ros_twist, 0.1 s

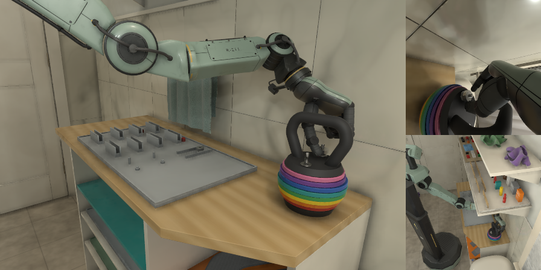R 296 -720 135, -47 -2 -88, 5 -100 -1, 16, tips 19 32 149, 20 81 150, 8 52 90, -13 48 80. Base. Camera -331 -515 345, 95 13 -29, 14 -99 1

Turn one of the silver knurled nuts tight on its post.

twist: {linear: {x: 0.091, y: 0.061, z: 0.000}, angular: {x: 0.00, y: 0.00, z: 0.00}}
gripper: {position: 0.016}
thumb: {thumb_x: 0.000, thumb_y: 0.000, thumb_z: 0.000}
index: {index_x: 0.000, index_y: 0.000, index_z: 0.000}
middle: {middle_x: 0.000, middle_y: 0.000, middle_z: 0.000}
ring: {ring_x: 0.000, ring_y: 0.000, ring_z: 0.000}
cmd_vel: {linear: {x: 0.000, y: 0.000}, angular: {z: 0.00}}
